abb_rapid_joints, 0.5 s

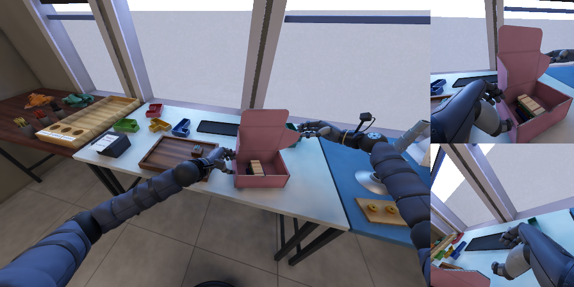R joints 50 47 -31 56 119 -53 6, 696 -343 163, 14 93 -35, 99 -15 1, 44, tips 15 17 124, 21 76 126, 4 76 126, -13 77 122, -27 79 109. L joints 39 29 -56 116 16 -52 78, 536 -38 103, 20 -65 -73, -95 4 -30, 44, tips 15 -17 124, 21 -77 125, 4 -76 125, -13 -77 121, -27 -79 109. Torso joints 616. Base. Head 4 41. Camera 135 5 556, 75 5 -65, 6 -100 0
T_ROB_R: MoveAbsJ [49.9,47.1,-31.3,55.9,119.0,-53.4,6.4], vmax, fine, tool0;
T_ROB_R: g_MoveTo 44.1;
T_ROB_R: Set_thumb [15.1,17.1,124.3];
T_ROB_R: Set_index [20.5,76.3,125.7];
T_ROB_R: Set_middle [3.9,76.2,125.6];
T_ROB_R: Set_ring [-12.5,77.4,121.9];
T_ROB_R: Set_little [-27.3,78.6,109.0];
T_ROB_L: MoveAbsJ [39.4,28.9,-56.0,115.7,16.2,-52.1,78.4], vmax, fine, tool0;
T_ROB_L: g_MoveTo 44.4;
T_ROB_L: Set_thumb [15.3,-17.0,124.2];
T_ROB_L: Set_index [21.0,-76.5,125.1];
T_ROB_L: Set_middle [4.0,-76.1,125.5];
T_ROB_L: Set_ring [-12.6,-76.9,121.1];
T_ROB_L: Set_little [-27.3,-79.3,108.7];
Set_torso [616.1];
Set_base [0.0,0.0,0.0];
Set_head [3.6,40.8];

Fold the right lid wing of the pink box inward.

T_ROB_R: MoveAbsJ [50.3,46.9,-34.2,58.1,119.4,-49.4,8.9], vmax, fine, tool0;
T_ROB_R: g_MoveTo 43.9;
T_ROB_R: Set_thumb [14.9,17.1,124.3];
T_ROB_R: Set_index [20.4,76.0,125.7];
T_ROB_R: Set_middle [3.9,76.4,125.6];
T_ROB_R: Set_ring [-12.5,77.8,121.9];
T_ROB_L: MoveAbsJ [39.4,29.0,-56.0,115.6,16.2,-51.9,78.4], vmax, fine, tool0;
T_ROB_L: g_MoveTo 44.2;
T_ROB_L: Set_thumb [15.2,-16.6,124.3];
T_ROB_L: Set_index [20.8,-76.7,125.3];
T_ROB_L: Set_middle [3.9,-76.7,125.2];
T_ROB_L: Set_ring [-12.6,-77.1,121.1];
T_ROB_L: Set_little [-27.2,-79.4,108.6];
Set_head [3.6,40.9];
